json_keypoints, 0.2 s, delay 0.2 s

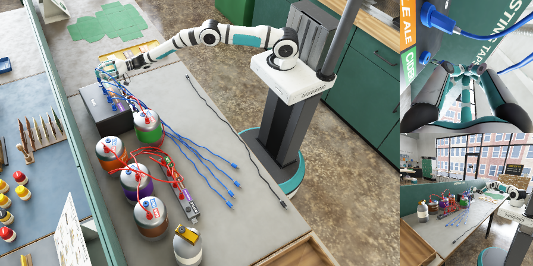R 880 -442 237, 100 -8 0, -3 -47 88, 8, tips 0 -11 145, 5 -2 142, 9 8 145, -9 10 145, -14 -4 145. Base. Camera 1008 910 1285, -30 -56 -78, -88 47 0
{"arm": {"points": [760.7, -432.6, 236.9, 880.9, -435.1, 224.4, 879.9, -448.3, 249.1], "thumb": [0.0, -11.1, 145.4], "index": [5.4, -2.3, 142.4], "middle": [9.4, 7.5, 145.0], "ring": [-8.8, 9.6, 145.5], "little": [-13.7, -3.6, 145.2]}, "base": [0.0, 0.0, 0.000]}

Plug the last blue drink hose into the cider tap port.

{"arm": {"points": [761.2, -432.4, 223.1, 881.2, -436.8, 214.2, 880.5, -446.2, 231.8], "thumb": [0.0, -3.6, 141.0], "index": [-0.3, -0.4, 139.2], "middle": [0.3, 0.5, 138.9], "ring": [-0.1, 0.6, 138.2], "little": [-2.1, -0.5, 138.7]}}
